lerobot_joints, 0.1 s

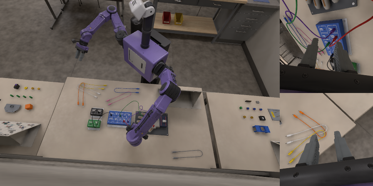R joints 70 120 110 136 81 46 -4, 433 -409 1057, 70 15 -70, 21 -98 -1, 34. L joints 137 31 1 84 24 -92 -61, 476 331 989, -32 -44 -84, 88 18 -44, 35. Torso joints 766. Base. Camera 644 507 1960, -36 -30 -88, -72 69 6
{"right_j1.pos": 69.9, "right_j2.pos": 119.9, "right_j3.pos": 109.7, "right_j4.pos": 135.8, "right_j5.pos": 81.0, "right_j6.pos": 45.6, "right_j7.pos": -3.6, "right_grip.pos": 37, "left_j1.pos": 137.1, "left_j2.pos": 30.8, "left_j3.pos": 1.0, "left_j4.pos": 83.6, "left_j5.pos": 24.2, "left_j6.pos": -92.0, "left_j7.pos": -60.5, "left_grip.pos": 37, "t1.pos": 765.8, "forward.pos": 0.0, "left.pos": 0.0, "turn_left.pos": 0.0}

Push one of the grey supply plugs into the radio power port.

{"right_j1.pos": 69.9, "right_j2.pos": 119.9, "right_j3.pos": 109.7, "right_j4.pos": 135.9, "right_j5.pos": 80.9, "right_j6.pos": 45.6, "right_j7.pos": -3.5, "right_grip.pos": 37, "left_j1.pos": 143.0, "left_j2.pos": 32.6, "left_j3.pos": -8.5, "left_j4.pos": 87.6, "left_j5.pos": 25.4, "left_j6.pos": -87.5, "left_j7.pos": -50.4, "left_grip.pos": 37, "t1.pos": 765.8, "forward.pos": 0.0, "left.pos": 0.0, "turn_left.pos": 0.0}
